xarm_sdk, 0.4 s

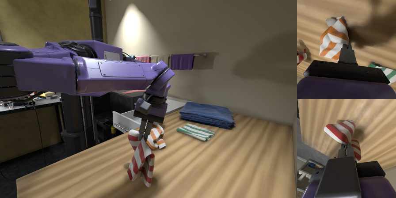R 369 -317 988, -23 -3 -97, 97 8 -23, 8. L 382 -1 895, -14 -20 -97, 55 79 -25, 3. Base. Camera 450 -720 1230, -15 95 -26, 99 16 1
right.set_servo_cartesian([369.2, -317.4, 988.3, -166.4, 0.3, 94.9])
right.set_gripper_position(68)
left.set_servo_cartesian([382.5, -1.1, 894.6, -165.6, -0.1, 145.0])
left.set_gripper_position(23)
base.move(0.0, 0.0, 0.0)

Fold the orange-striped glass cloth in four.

right.set_servo_cartesian([369.2, -317.4, 988.3, -166.4, 0.3, 95.0])
right.set_gripper_position(45)
left.set_servo_cartesian([400.0, 24.8, 862.7, -165.7, -0.1, 145.1])
left.set_gripper_position(47)
